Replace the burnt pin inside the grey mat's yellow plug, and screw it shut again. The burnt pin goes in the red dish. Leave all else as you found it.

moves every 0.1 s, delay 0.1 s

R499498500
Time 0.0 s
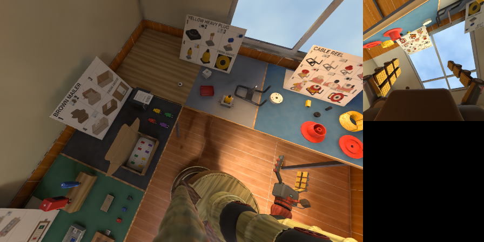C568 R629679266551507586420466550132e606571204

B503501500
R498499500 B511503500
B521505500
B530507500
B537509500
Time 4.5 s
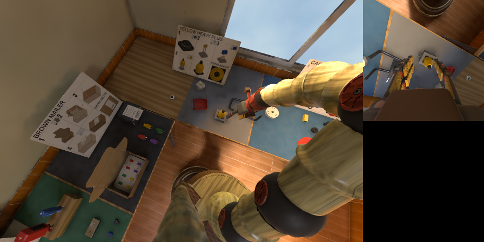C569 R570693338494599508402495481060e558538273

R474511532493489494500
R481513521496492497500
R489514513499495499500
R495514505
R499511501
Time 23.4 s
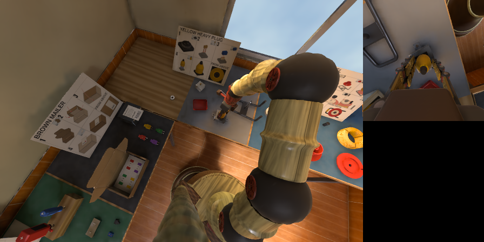C569 R564718348500600499417500444052e555560293

R500498499501532500460
R500498498501517500500
R500498498500506500460
R500499499500501500460
R500499499500500500490
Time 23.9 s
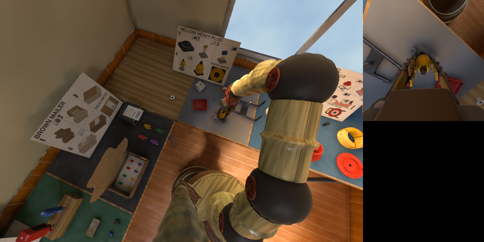C569 R564718348500600500404500472042e555560293

R500499499500500500490
R500499499500499500490
hold
hold
R500499499500490500500
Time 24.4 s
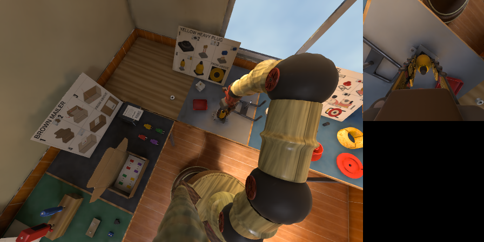C569 R564718348500600500404500471042e555560293

R500499499500477500500
R500498498500462500500
R500498499500452500500
R500498499500446500500
R500498499500445501500
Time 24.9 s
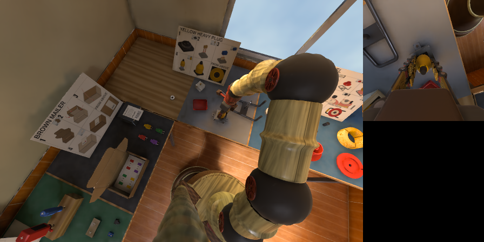C569 R564718348501600500443500418042e555560293

R500499499500445501500
R500499499500446501500
R500499499501446500500
R500499499500446500500
R500499499500445500500
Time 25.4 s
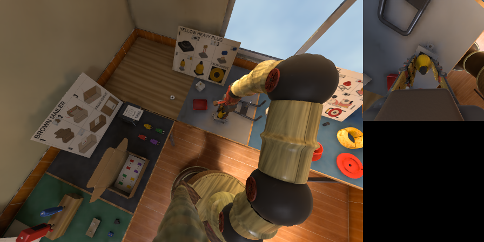C569 R564718348501600500535500406042e555560293

R500499499500445501500
R500499499500445501500
R499499499500446500500
R499499499500446500500
R499499498500445500500
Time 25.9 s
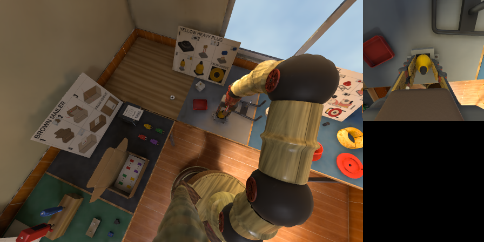C569 R564718348500600500597500476042e555560292

R500499499500445501500
R500499498500446501500
R500499498500446500500
R500499498500445500500
R499499498500445500500
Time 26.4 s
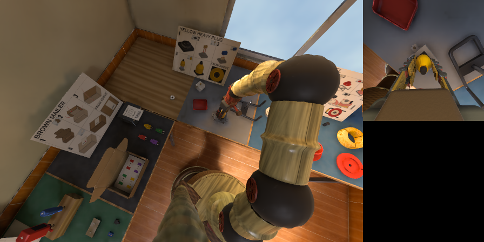C569 R564718348500600501574500567042e555560292

R500499498499445500500
R500499498500445500500
R500499498500446500500
R500499498500446500500
R500499498500445500500
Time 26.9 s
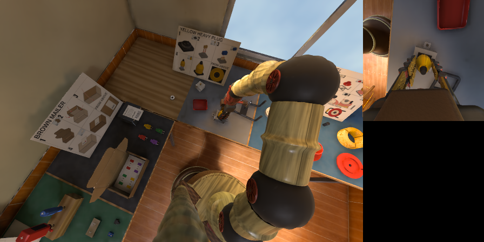C569 R564718348500600500487500599042e555560292

R500499498500445500500
R500499498500447500500
R500499499500456500500
R500499499500468500500
R500499499500483500500
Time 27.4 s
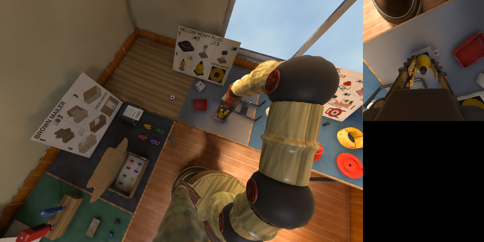C569 R564718348500600500419500558042e555560292

hold
hold
R500499498500500500500
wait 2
R500495498
R500490498
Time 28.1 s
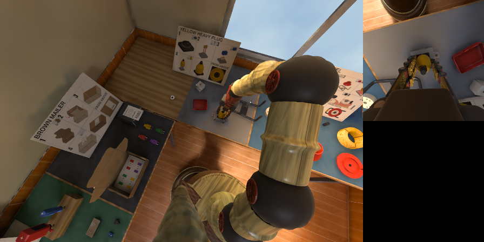C569 R564718348500600500415500553042e555560292

R500485499
R500483500
R500485500
R500490499
R500494499
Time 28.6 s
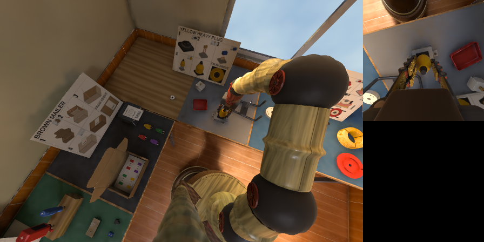C569 R564712348500600500415500553042e554556288

hold
hold
hold
R500495502500506500500
R500493507500513500500
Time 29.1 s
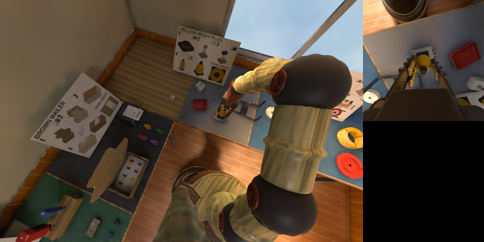C569 R564711348500600499417500556042e554556288

R500493515500524500500
R501497520500534500500
R501501524500543499500
R501504524501550499500
R500505524501553499500
